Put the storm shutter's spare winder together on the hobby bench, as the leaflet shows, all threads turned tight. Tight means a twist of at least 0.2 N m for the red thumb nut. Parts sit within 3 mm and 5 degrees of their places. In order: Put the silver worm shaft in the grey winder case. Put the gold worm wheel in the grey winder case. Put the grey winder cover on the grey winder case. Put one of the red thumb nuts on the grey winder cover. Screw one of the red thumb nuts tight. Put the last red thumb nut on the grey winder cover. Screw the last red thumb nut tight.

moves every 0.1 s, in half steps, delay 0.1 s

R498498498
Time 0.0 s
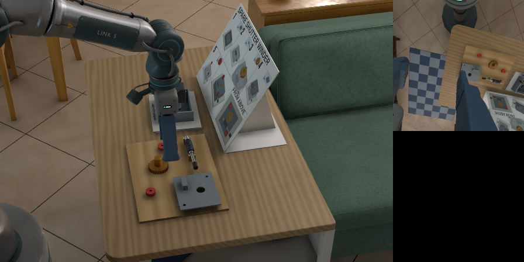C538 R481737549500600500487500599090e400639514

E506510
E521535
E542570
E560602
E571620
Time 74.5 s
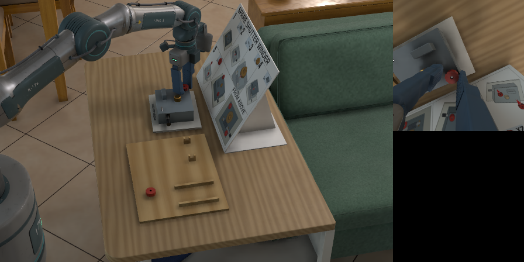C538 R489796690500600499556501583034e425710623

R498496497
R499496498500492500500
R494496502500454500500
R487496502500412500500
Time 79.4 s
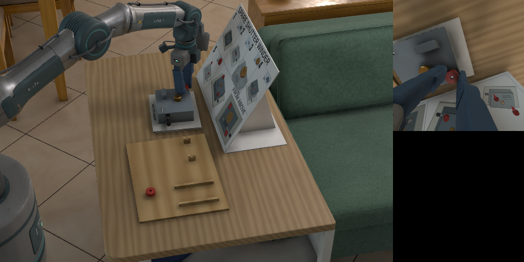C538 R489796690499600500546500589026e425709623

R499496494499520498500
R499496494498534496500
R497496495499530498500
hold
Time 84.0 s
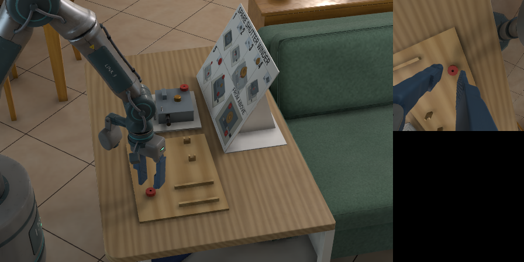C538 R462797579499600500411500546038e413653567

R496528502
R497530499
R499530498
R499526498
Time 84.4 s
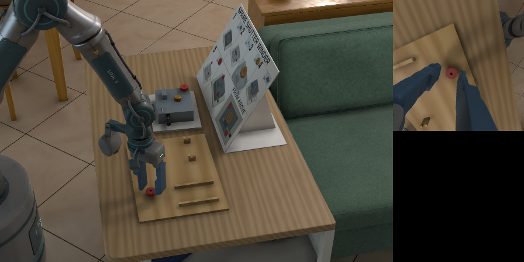C538 R462803579500600500411500546038e417656568

R497518499
R499512498
hold
R501502497
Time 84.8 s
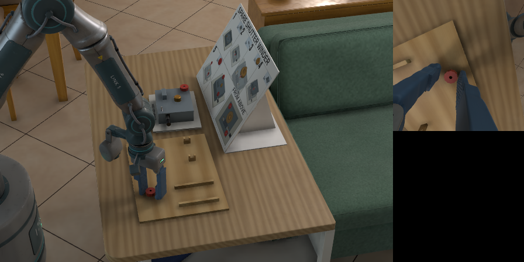C538 R462807579500600500411500546038e419658568

R502498499
hold
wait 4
R498498501
hold
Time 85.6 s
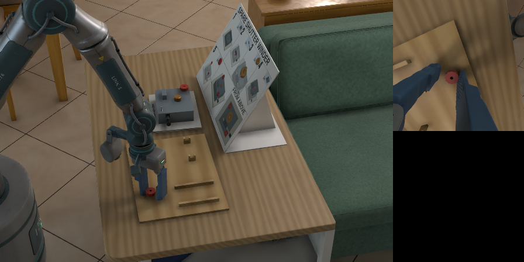C538 R462807579500600500411500546038e420658568

hold
hold
R499498498500500500462
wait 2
R497498499
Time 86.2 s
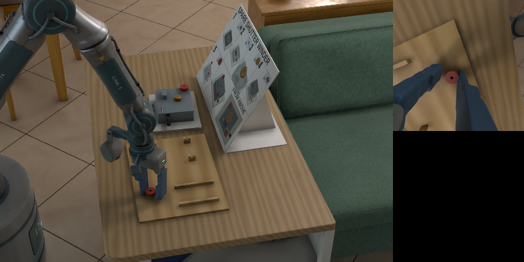C538 R463807579500600500411500546026e420658568

hold
hold
R498488501
R498470501
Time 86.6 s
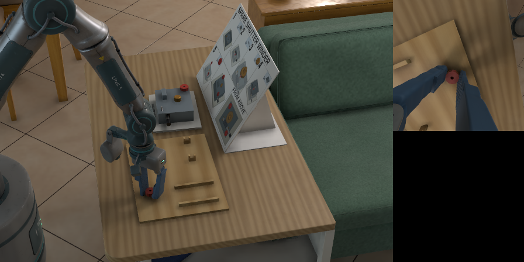C538 R462807579500600500411500546025e420658568

R499444507500494500500
R501416520500482500500
R504408538501462502500
R505420559501440502500
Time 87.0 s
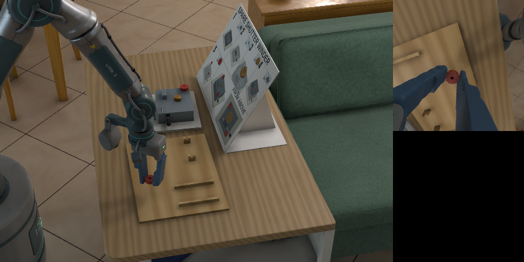C538 R463792583501600500406501534025e409651568

R507442572499422503500
R508458576498416500500
R509466574500414500500
R508472573502416500500
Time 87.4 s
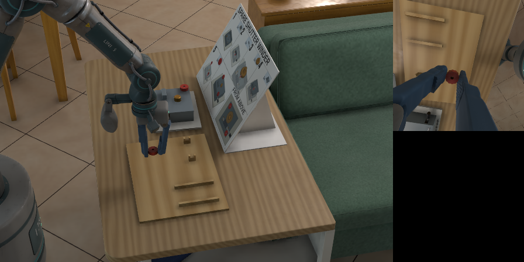C538 R465784596500600499401500487025e405649571

R507476575502416500500
R507482577502416501500
R507486579500414500500
R509488577500414500500
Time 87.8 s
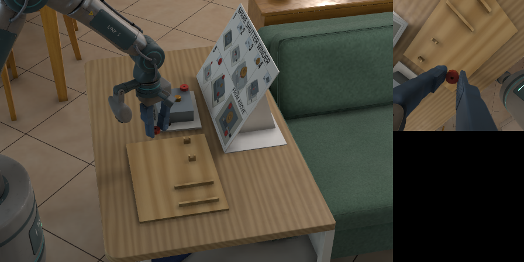C538 R467779613499600499430499428025e405651579

R509490578503416500500
R508494577503416500500
R508496577502416499500
R507500578502416499500
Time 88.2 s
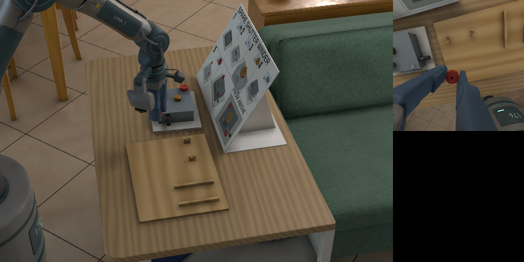C538 R469778629500600499482499402025e407655587

R507504582502416500500
R509512588502416500500
R510522590502428500500
R510532588502450501500
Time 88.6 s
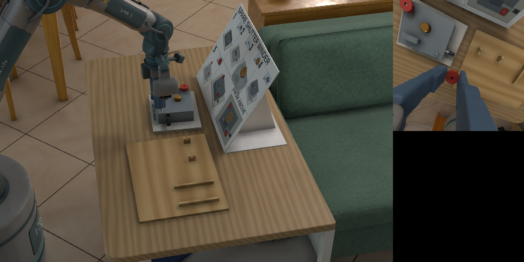C538 R471781647500600499538499407025e411663597

R506540569503474499500
R505544545
R502536522
R499518506
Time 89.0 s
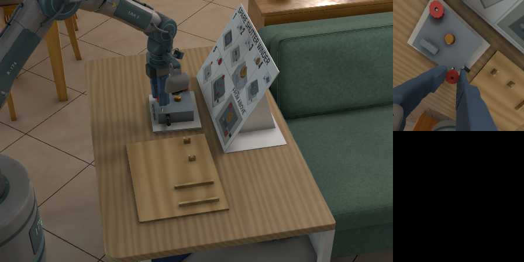C538 R472789657500600499549499413025e414670604

R498502499
hold
hold
hold
hold
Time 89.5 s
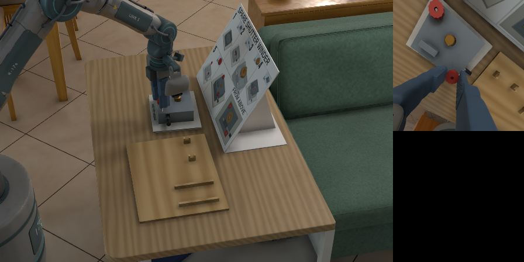C538 R472790658500600500548500412025e415671605

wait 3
R497502496
R497508496502500501500
R497510496
R496508498
R496506498
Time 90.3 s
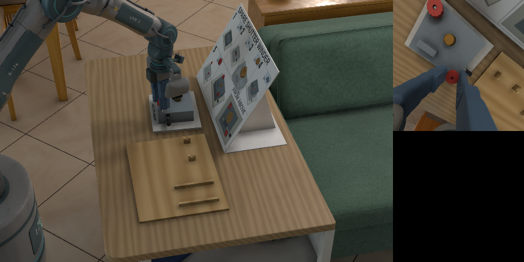C538 R472792658499600500548500412025e415672605

R496506498
R499508497
R499508497
R499506497
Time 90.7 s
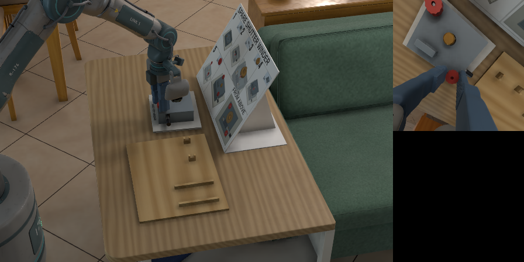C538 R472794658499600500548500412025e416673606

R497504496
hold
hold
R493502496501548498500
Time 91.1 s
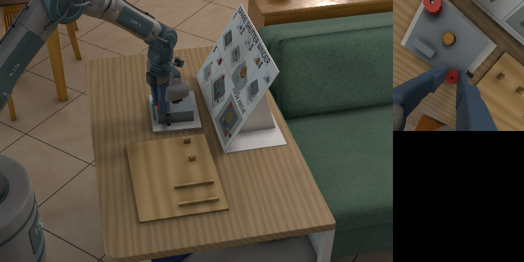C538 R472795658500600500548500412025e416673606

R489502494500598500500
R485502496500626500500
R486502499500628500500
R486502502500630500500
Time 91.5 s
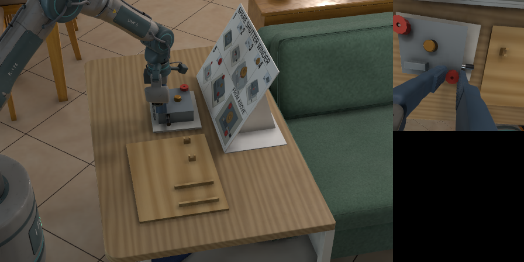C538 R470795657501600500476500403025e415672606

R487502505500630500500
R490502507501628502500
R492502509501628502500
R495502509500630500500
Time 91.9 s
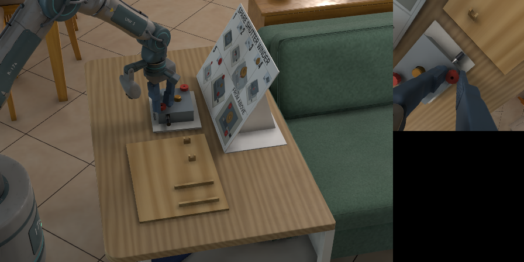C538 R468795659501600499410500457025e414672607

R498502510500630500500
R502502511500628500500
R504502510500628500500
R508502508500630500500
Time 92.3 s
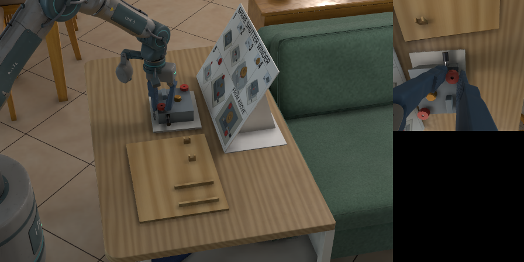C538 R467795662500600499410500543025e414674609

R510502506502630499500
R512502503502628499500
R513502500500628500500
R514502498500630500500
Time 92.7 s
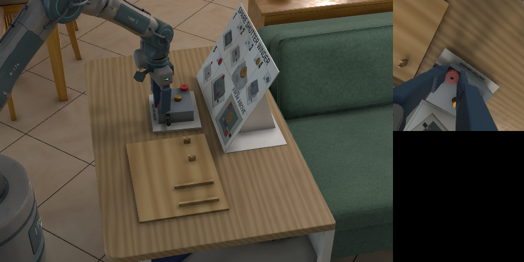C538 R469795663499600499466500594025e415675609

R514502495498630500500
R512502490498628498500
R512502489498628498500
R509502485497628499500
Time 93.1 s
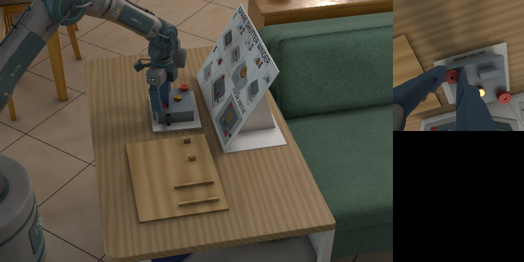C538 R472795663499600500551501586025e416676609

R508502484497628500500
R504502483497628500500
R501502480497630501500
R499502481498630501500
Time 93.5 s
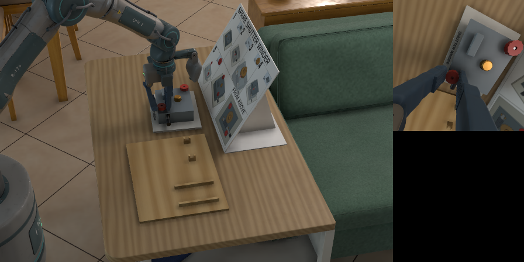C538 R473795661499600501599501515025e417676608

R495502482498620502500
R495502487498578502500
R497502493498534501500
hold
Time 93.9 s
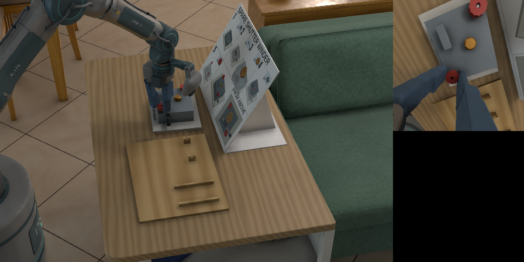C538 R473795659500600501586500449025e417674607

hold
hold
R498502497500500500510
R498502497500500500508
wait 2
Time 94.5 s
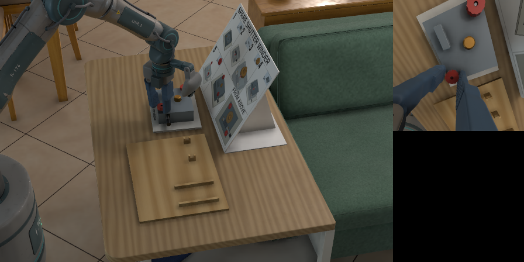C538 R473796659500600501586501449033e417675607

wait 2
R498496497
R501496495498500501500
R503496498498474501500
R505496504500428500500
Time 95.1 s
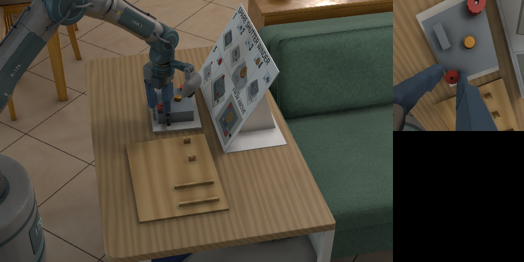C538 R473796658499600500586500449033e417675607

R501498511502390499500
R498498513502376499500
R496498515500374500500
R493498513500374500500
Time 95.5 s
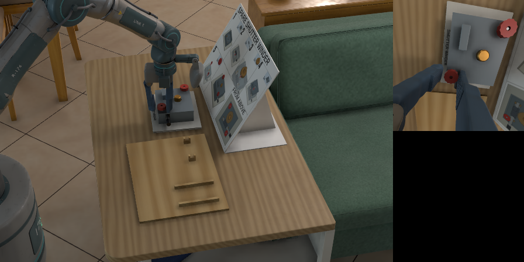C538 R474796661499600500598501520033e417677608

R488498511500374500500
R486496508503374499500
R485496505503374500500
R485496503502376499500
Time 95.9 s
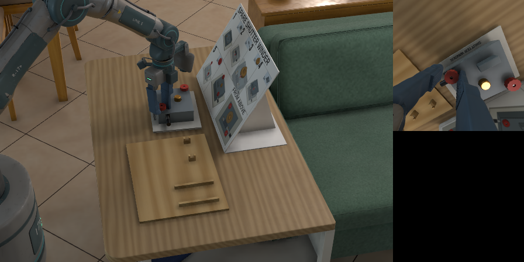C538 R472796663500600500547501588033e416676609

R483496500500376500500
R481496497500374500500
R482496491500374500500
R484498489500374500500
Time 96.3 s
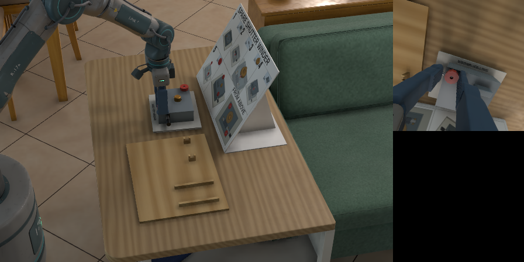C538 R470796664500600500473500596033e415675610

R487498486500374500500
R489498485502374501500
R492496483501374502500
R496496482500374500500
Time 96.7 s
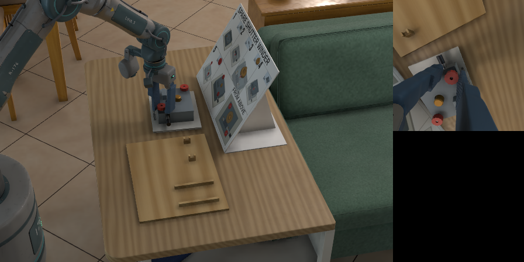C538 R467796662500600500409500541033e413673609

R500496482500374498500
R504498482500376500500
R508496483500376500500
R510498485500374500500
